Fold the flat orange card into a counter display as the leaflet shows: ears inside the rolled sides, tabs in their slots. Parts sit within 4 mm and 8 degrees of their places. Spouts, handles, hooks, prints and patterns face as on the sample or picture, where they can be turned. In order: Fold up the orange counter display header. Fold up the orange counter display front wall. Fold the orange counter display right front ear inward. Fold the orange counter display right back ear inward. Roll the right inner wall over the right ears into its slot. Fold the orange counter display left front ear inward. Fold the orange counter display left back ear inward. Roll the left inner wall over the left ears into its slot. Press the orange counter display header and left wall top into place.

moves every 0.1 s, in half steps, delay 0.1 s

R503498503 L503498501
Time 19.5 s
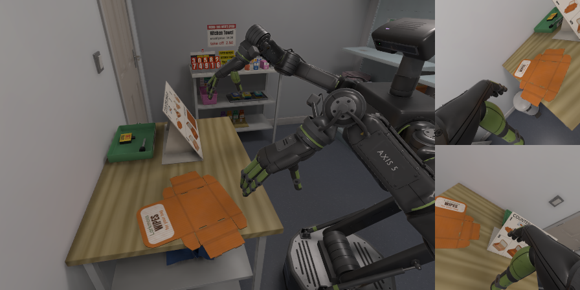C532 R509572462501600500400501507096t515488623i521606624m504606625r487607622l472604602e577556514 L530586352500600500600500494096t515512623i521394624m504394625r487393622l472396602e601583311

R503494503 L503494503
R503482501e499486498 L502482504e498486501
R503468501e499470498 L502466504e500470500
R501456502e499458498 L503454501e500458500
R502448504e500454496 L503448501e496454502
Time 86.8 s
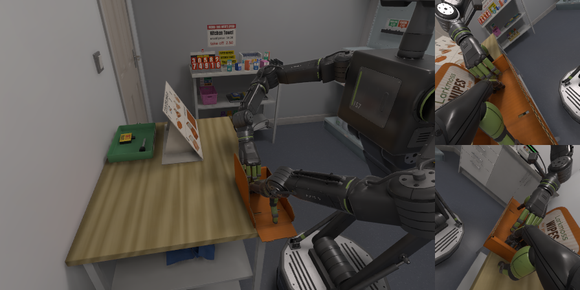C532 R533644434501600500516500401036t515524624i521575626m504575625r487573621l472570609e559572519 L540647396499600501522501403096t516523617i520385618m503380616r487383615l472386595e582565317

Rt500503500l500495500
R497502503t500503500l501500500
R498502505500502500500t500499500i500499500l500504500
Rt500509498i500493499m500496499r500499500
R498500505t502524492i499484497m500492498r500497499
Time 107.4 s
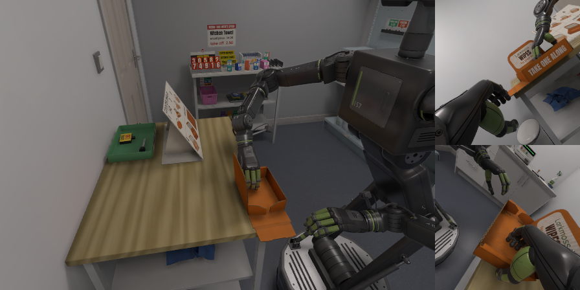C532 R532645428501600497515497401059t515510625i521588625m504581624r488579621l472581609e558575515 L574649372431572503572569498044t515483625i521424626m504424625r487423622l472421609e641598304

Rt501506500i500496501
Rt501507500
hold
Rt501508499i500495500m500499501 L498508501
Rt501509499 L493538499500502500500
Ri500494500 L486568498
Rt501508500 L474576497
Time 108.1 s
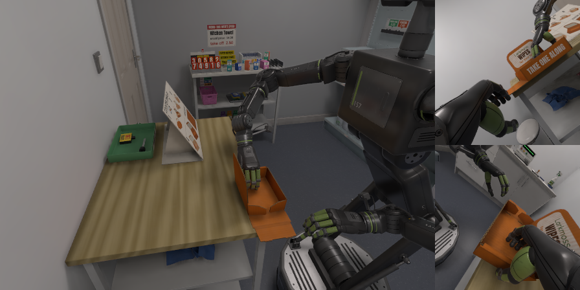C532 R532645428501600497515497401059t515511624i521588625m504581624r488579621l472581609e558575515 L573653372431572503572569498044t515483625i521424626m504424625r487423622l472421609e641599305

Rt500506500i500496501m500500501 L463566495
Rt500505500 L452538496
Rt500504500i500497500 L454510495e472506506
L471474498
Rt500505500 L489448501499500498500
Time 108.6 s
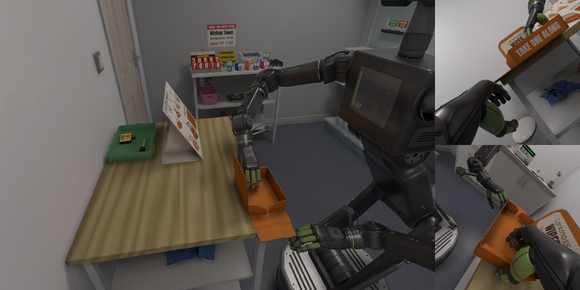C532 R532645428501600497515497401059t515510624i520588625m504581624r488579621l472581609e558575515 L563666371430572503572570498044t515483625i521424626m504424625r487423622l472421609e635605311

L498438505498502492500
Rt500504500m500501501 L498438510498504486500
L493438514499508478500m499499501
L488440517498512472500
L482444517495516465500m499498501
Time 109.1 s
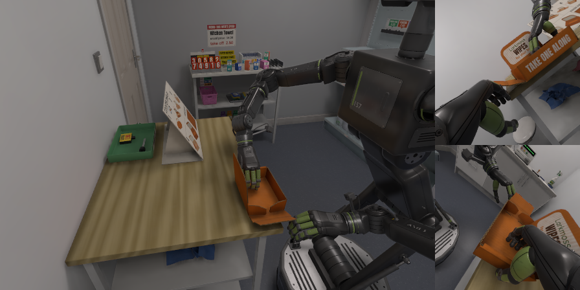C532 R532645428501600497515497401059t515510624i520588625m504581624r488579621l472581609e558575515 L561651373439579504579562495044t515483625i521424626m504425625r487423622l472421609e635597304

L473444519492522459500m500499500e452444472
L471448518491534462500i501493500m501500500
L471454513489548467500i502489501
L474462510490552474500i502488501
L476466511493552479500i503486501
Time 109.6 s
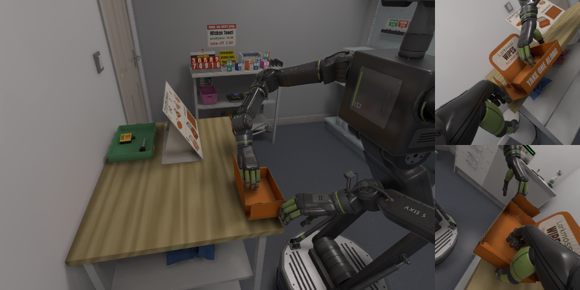C532 R531645428501600497514497401059t516510624i520588624m504580624r488579621l472581609e558575515 L557640375470595508590531469041t515483625i520432624m504423626r487423622l472421609e625581297

Rt499504500 L476472511494550483500i503486501
Ri501498501 L475478512494550487500i503486501
L473482513496548491500i502489501e438434509
Rt499504500 L473486513497544495500e436432514
Rt499505500i501497501 L474488510497538497500i501496500e442440518
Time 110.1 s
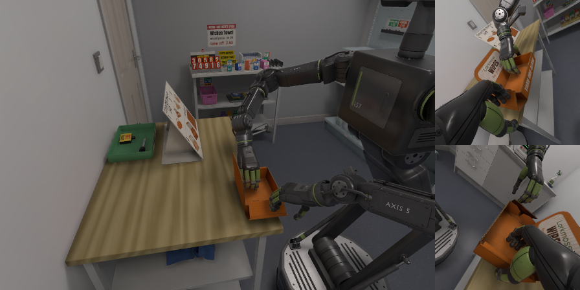C532 R531645428501600497514497401059t516510624i520588625m504580624r488579621l472581609e558575515 L551633378489599512569516429047t515483625i522419625m504424626r487423622l472421609e613564296

L476490509497534499500i500499500e454464519
Rt499505500i501496501 L476492511500536500500i500501500e465496519
Rm500500501 L476492515502540499500i499504500e471524518
Rt499506499 L478498519504540500500i499506500e473540519
Rt499507499i501495500 L481502520511538504500i499506500e478546519
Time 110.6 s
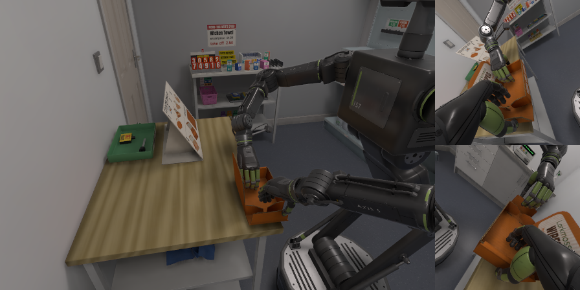C532 R531645428501600497514497401059t516511625i520589625m504581624r488579621l472581609e558575515 L544630381494599513540515410048t515483625i522418626m504424626r487423622l472421609e601558300

L485510520511530504500i499504500e480538518
Rt499506500 L491514519506514504500t500498500
Rt499505500i501496501 L496518520501504502500
Rt499504500i501497501 L497522517
Rm500501501 L498524514493500499500t498498499
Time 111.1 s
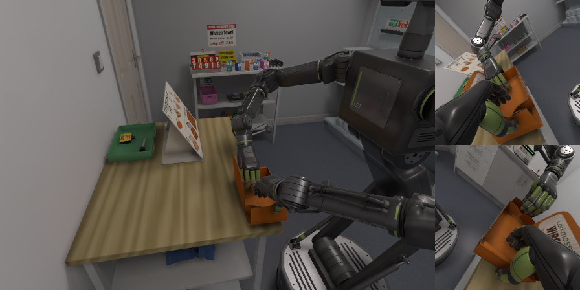C532 R531645428501600497514497401059t516510624i520588625m504580624r488579621l472581609e558575515 L541633386496598520520521404045t516484625i521424626m504424626r487423622l472421609e596566305

Rt499503500 L500524509486500498500
L499524507481500498500
Ri501498500 L496526506480500496500
Rt499502500 L496524506483500497500t497500500
L498522505486500498500
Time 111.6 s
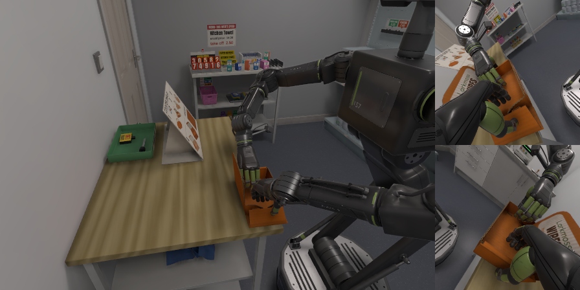C532 R531645428501600497514497401059t516510624i520588625m504581624r488579621l472581609e558575515 L540640389499600508520508402042t516480624i521424626m504424626r487423622l472421609e589564310

L500516504490500498500t497502501
hold
L501506497t498503501
hold
Lt498503500
